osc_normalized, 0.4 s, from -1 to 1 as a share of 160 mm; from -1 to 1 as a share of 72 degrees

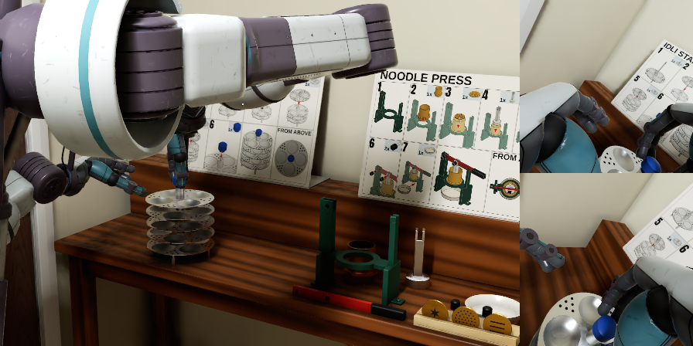R 728 34 195, -1 -1 -100, 89 45 -1, 38, tips 21 29 153, 34 87 154, 9 88 155. L 660 124 194, 60 -70 -38, -78 -62 -8, 109, tips 21 7 153, 34 -122 155, 9 -123 154. Base. Camera -841 -627 625, 93 28 -24, 29 -96 1

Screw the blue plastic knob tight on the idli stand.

[0.003, -0.006, 0.001, 0.002, 0.000, 0.347, 0.36, 0.000, 0.000, 0.000, 0.000, 0.000, 0.000, 0.000, 0.000, 0.000, 0.000, 0.000, 0.000, 0.000, 0.000, 0.000, -0.82, 0.000, 0.000, 0.000, 0.000, 0.000, 0.000, 0.000, 0.000, 0.000, 0.000, 0.000, 0.000]
